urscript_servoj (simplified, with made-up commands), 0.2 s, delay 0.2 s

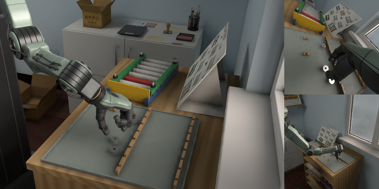R joints 19 29 70 38 -94 -81, 653 -58 71, 0 2 -100, 40 92 2, 38, tips 19 27 148, 31 84 150, 8 85 150, -13 48 80. Torso joints 758. Base. Camera 1153 -718 668, -45 74 -49, 84 54 4
servoj([0.3268, 0.4987, 1.2249, 0.6687, -1.6440, -1.4067])
rq_move(171)
set_thumb([0.019, 0.027, 0.148])
set_index([0.031, 0.084, 0.150])
set_middle([0.008, 0.085, 0.150])
set_ring([-0.013, 0.048, 0.080])
set_torso([0.758])
set_base([0.000, 0.000, 0.0000])

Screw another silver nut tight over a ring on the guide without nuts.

servoj([0.3226, 0.4910, 1.1950, 0.6596, -1.6064, -1.4282])
set_middle([0.008, 0.084, 0.150])
set_base([0.000, 0.000, -0.0002])
